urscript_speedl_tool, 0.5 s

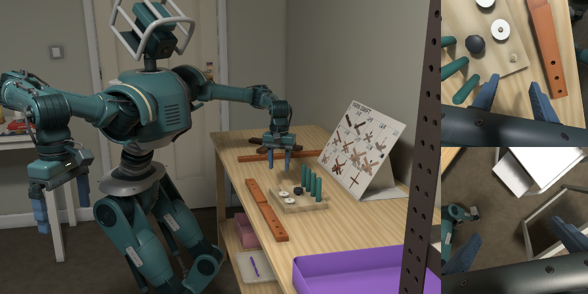R -322 384 794, 0 100 0, -36 0 -93, 110. L 192 553 1479, 0 100 0, -90 0 43, 48. Base. Camera 659, -1 31 95, 100 3 0

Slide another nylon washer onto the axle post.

speedl(in_tool([0.000, 0.000, 0.000, 0.00, 0.00, 0.00]), a=5) # right
rq_move(0) # right
speedl(in_tool([0.113, -0.074, 0.082, -0.02, -0.01, 0.37]), a=5) # left
rq_move(144) # left
set_base([0.000, 0.000, 0.000])
